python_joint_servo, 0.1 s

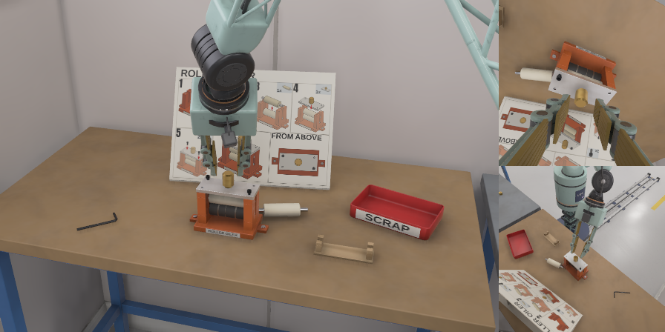R joints 33 34 116 -77 20 -68, 645 -539 171, 16 -50 -85, 96 28 1, 43. Torso joints 159. Camera 301 475 721, 25 -85 -46, -96 -28 0
arm.servo_j([0.584, 0.589, 2.025, -1.336, 0.345, -1.193])
arm.gripper.move(0.043)
torso.move(0.159)

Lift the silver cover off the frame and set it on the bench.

arm.servo_j([0.591, 0.629, 2.035, -1.546, 0.344, -1.015])
